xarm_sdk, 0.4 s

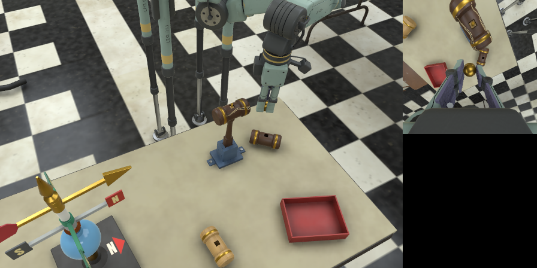R 654 -83 1015, -1 -1 -100, -84 55 0, 26. Base. Camera 1127 -529 1657, -55 30 -78, 46 89 1
arm.set_servo_cartesian([653.7, -83.4, 1014.7, 180.0, -0.5, -123.1])
arm.set_gripper_position(181)
base.move(0.0, 0.0, 0.0)

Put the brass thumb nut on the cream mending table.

arm.set_servo_cartesian([699.1, -20.9, 936.6, 180.2, 0.0, -155.6])
arm.set_gripper_position(0)
